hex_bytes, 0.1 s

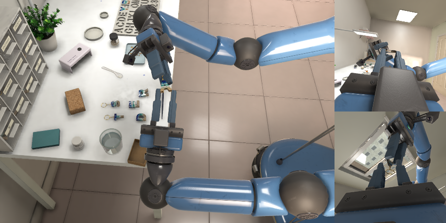R -9 510 454, 21 -2 -98, 47 88 8, 29. L 0 523 410, 10 -55 83, 100 4 -9, 24. Camera 798, 0 82 57, 100 -1 0

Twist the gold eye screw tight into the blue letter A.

7F47F88037FF7FB53EAFB800800800800800800FEE
